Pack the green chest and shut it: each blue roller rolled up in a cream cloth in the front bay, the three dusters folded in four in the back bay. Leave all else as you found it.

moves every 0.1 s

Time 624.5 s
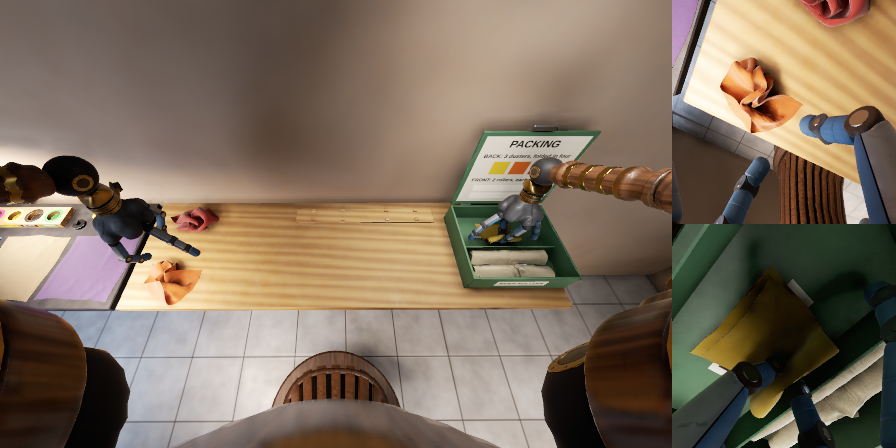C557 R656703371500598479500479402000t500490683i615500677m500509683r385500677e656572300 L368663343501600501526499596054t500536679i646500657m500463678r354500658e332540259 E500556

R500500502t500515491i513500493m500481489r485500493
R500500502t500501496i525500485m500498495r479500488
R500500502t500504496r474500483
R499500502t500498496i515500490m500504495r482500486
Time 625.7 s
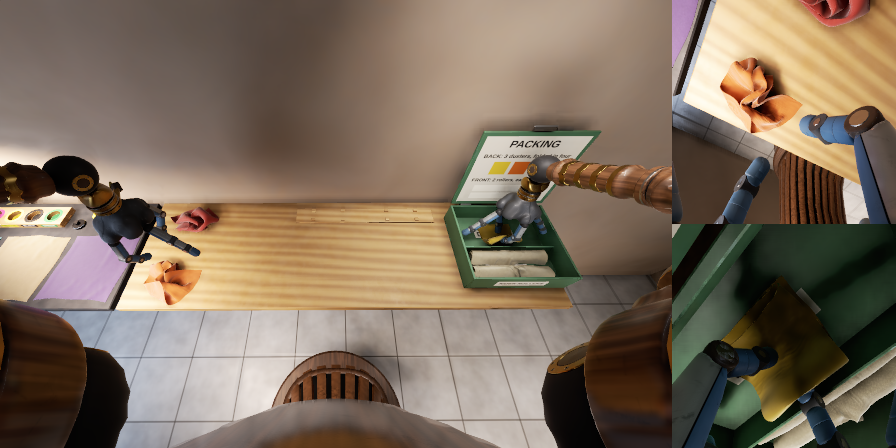C557 R656703374500598479500479402026t500477679i646500658m500523679r361500664e654574302 L368663343501600500526499596054t500536679i646500657m500463678r354500658e332540259 E500556

R500495498501500500500t500498500m500502501r493500494
R500492497502500500500m500502500
R500490497t500498500m500502500r497500497
R500489496502500500500m500502500r497500497
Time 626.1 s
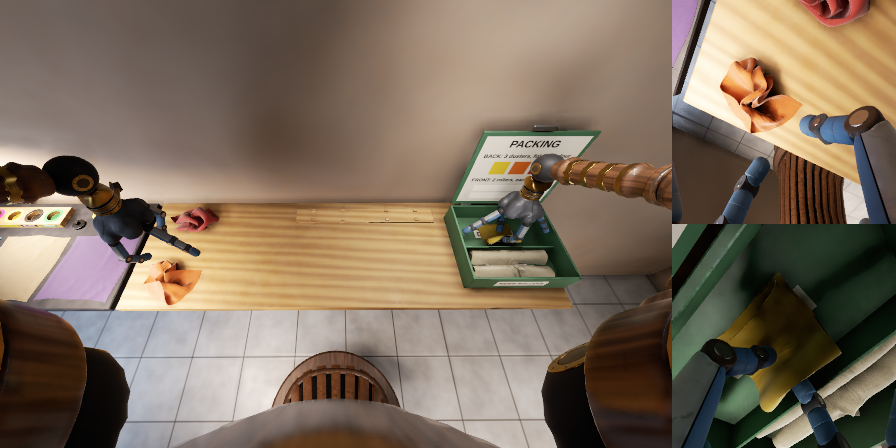C557 R656700373500598481500481402030t500475679i646500657m500525679r357500660e656571300 L368663343501600500526499596054t500536679i646500657m500463678r354500658e332540259 E500556

R500489496t500498500m500502500
R500489495502500500500m500502500
R499488495504500500500t500498500m500502500r495500496
R500488493504500500500m500502500
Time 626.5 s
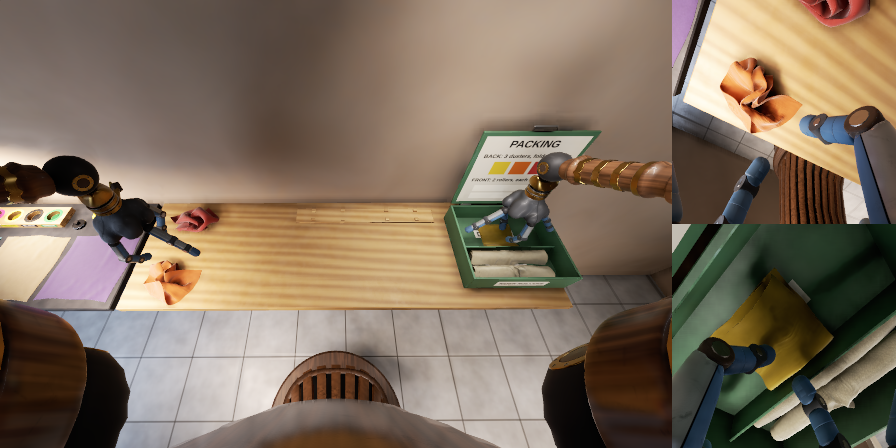C557 R656696371500599486500486401034t500473679i646500657m500527679r355500659e659566296 L368663343501600500526499596054t500536679i646500657m500463678r354500658e332540259 E500556

R501488491504500500500t500498500m500502500r497500497
R500487490504500500500m500502500
R499487490504500501500t500498500m500502500
R499484490503500501500t500498500m500502500
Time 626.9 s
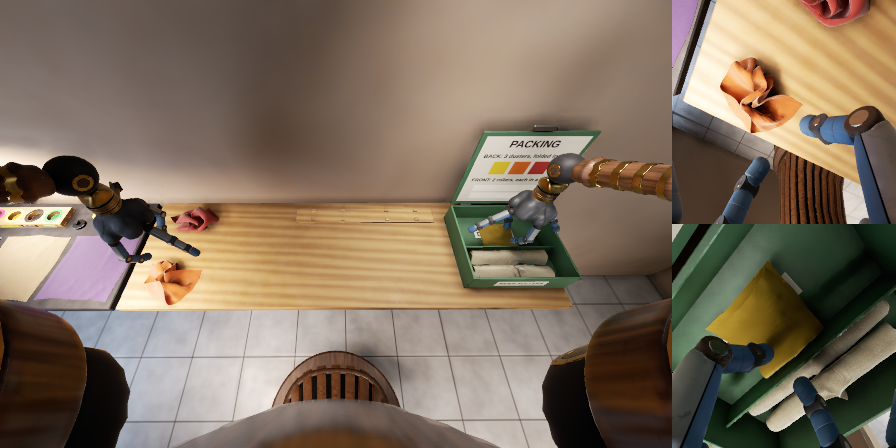C557 R656690368500600492500492400038t500471679i646500657m500529679r354500657e662560289 L368663343501600500526499596054t500536679i646500657m500463678r354500658e332540259 E500556

R498483488503500500500t500498500m500502500
R497480487503500500500t500497500m500503500
R496479486502500501500
R496479486502501500500t500497500m500503500
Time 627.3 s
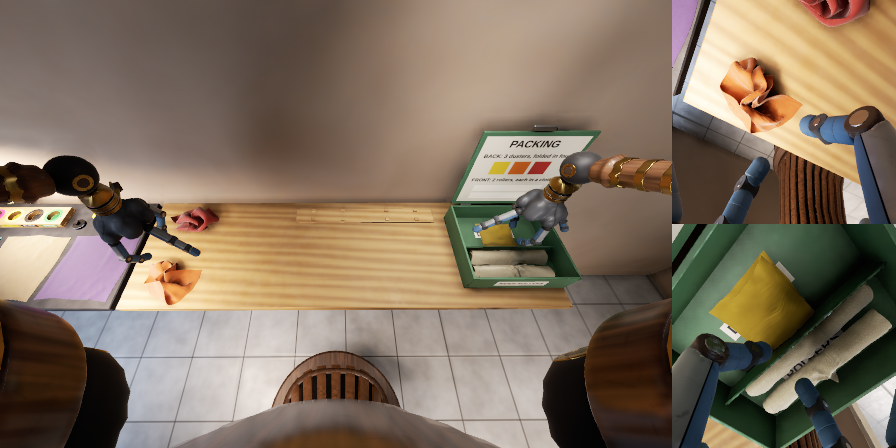C557 R654682363500600496500496400044t500468679i646500657m500532679r354500657e665552282 L368663343501600500526499596054t500536679i646500657m500463678r354500658e332540259 E500556

R495481486503500500500
R496483488503500501500t500498500m500503500
R497487491502500501500
R498493495t500499500
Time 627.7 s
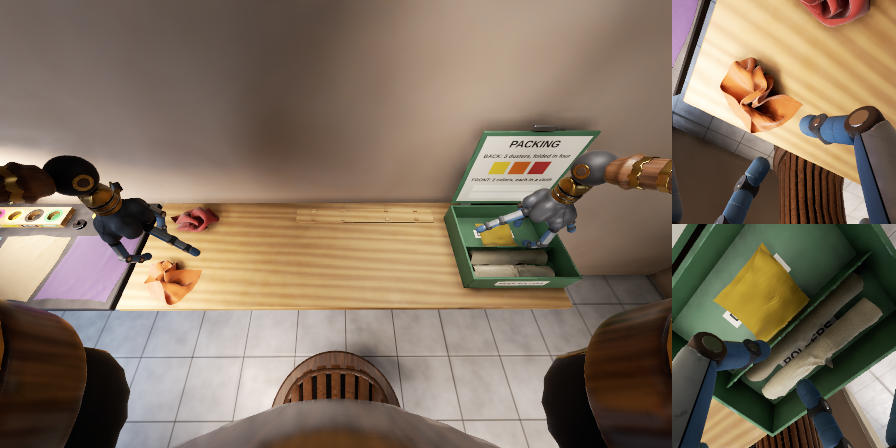C557 R653675359500600500500500400049t500466679i646500657m500534679r354500657e667545275 L368663343501600501526499596054t500536679i646500657m500463678r354500658e332540260 E500556

hold
hold
hold
hold
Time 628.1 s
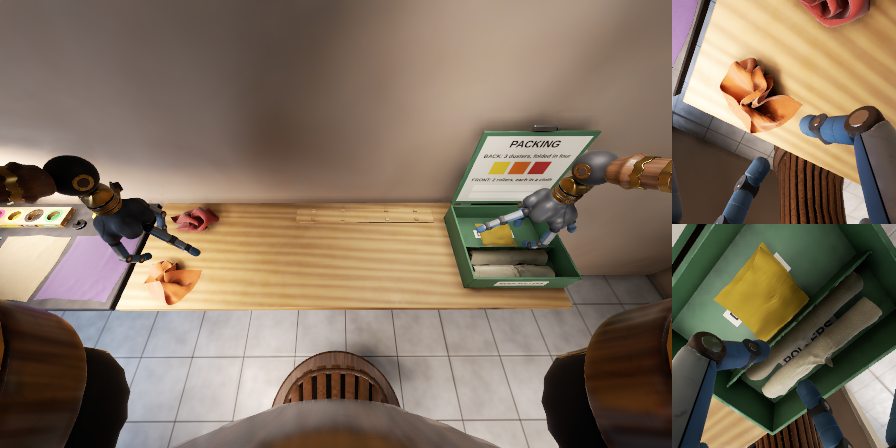C557 R653675359500600500500500400050t500466679i646500657m500535679r354500657e667544274 L368663343501600500526499596054t500536679i646500657m500463678r354500658e332540260 E500556

R493495497 L496504494500503500500t500501500
R484491495 L493510490500507500500t500502500m500499500
R477488494 L490514487500508500500
R472487493 L489517485500507500500t500502500m500498500
